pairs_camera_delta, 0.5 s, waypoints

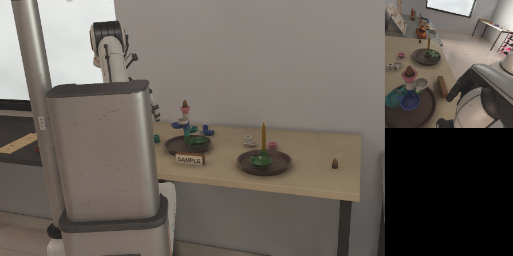R -161 -52 1719, 36 81 47, 57 21 -79, 26, tips 21 33 176, 21 100 178, 9 62 105, -14 58 94, -30 56 84. Camera 668, -6 -94 -32

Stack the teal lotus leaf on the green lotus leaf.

position x=-12 y=+46 z=+151 rotation rx=-0.4 ry=-17.4 rz=-5.6 grip=+1 thumb thumb_x=+0 thumb_y=+0 thumb_z=+0 index index_x=+0 index_y=-1 index_z=+0 middle middle_x=+0 middle_y=+0 middle_z=+0 ring ring_x=+0 ring_y=+0 ring_z=-1 little little_x=+0 little_y=+0 little_z=+0
